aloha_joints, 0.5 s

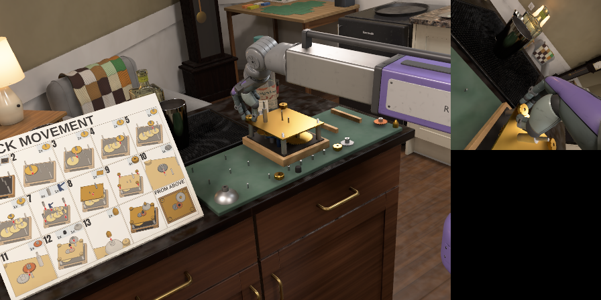R joints -31 94 201 -14 -58 5, 746 373 101, 8 -18 -98, 90 44 0, 20, tips 15 30 121, 23 65 123, 6 65 122, -8 32 78, -18 32 70. Torso joints 710. Base. Camera -411 626 599, 88 -13 -45, -21 -97 -12
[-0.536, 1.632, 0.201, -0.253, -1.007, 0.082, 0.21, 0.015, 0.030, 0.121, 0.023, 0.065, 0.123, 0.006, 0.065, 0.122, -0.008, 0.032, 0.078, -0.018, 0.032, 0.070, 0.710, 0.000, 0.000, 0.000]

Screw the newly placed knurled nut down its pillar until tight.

[-0.635, 1.625, 0.295, -0.667, -1.593, 1.174, 0.03, 0.017, 0.044, 0.117, 0.022, 0.059, 0.121, 0.006, 0.058, 0.120, -0.008, 0.030, 0.071, -0.016, 0.030, 0.061, 0.710, 0.000, 0.000, 0.000]
